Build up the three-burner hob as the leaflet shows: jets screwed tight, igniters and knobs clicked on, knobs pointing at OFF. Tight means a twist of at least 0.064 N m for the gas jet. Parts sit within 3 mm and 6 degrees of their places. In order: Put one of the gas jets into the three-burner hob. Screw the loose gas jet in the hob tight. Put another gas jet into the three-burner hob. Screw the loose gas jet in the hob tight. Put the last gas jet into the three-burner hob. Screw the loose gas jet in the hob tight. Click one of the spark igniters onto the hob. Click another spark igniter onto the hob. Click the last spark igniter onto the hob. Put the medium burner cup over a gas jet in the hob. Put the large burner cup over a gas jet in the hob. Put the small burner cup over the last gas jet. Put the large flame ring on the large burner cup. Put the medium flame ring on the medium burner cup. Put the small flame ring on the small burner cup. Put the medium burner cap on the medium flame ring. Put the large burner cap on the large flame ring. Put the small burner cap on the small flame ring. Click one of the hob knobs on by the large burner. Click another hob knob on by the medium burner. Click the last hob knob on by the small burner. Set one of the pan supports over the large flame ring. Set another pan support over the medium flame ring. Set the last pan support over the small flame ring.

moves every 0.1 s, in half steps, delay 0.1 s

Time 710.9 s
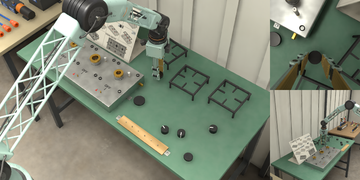C551 R512840558500600501538499592049e448682490

R413450493
R406464492
R406464492
R406464492
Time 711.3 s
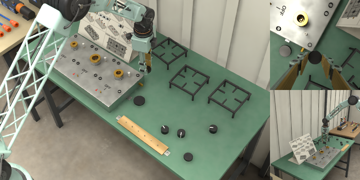C551 R495828556502600501538499592049e435667487

R404464493
R404466493
R408472493
R422494494
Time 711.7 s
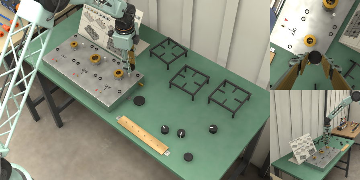C551 R474821554502600501538499592049e422656484

R439516496
R466534498
R488536500
R498524499
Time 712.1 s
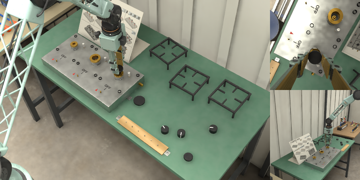C551 R461823554501600500538500592049e416653485

hold
hold
hold
R500506500
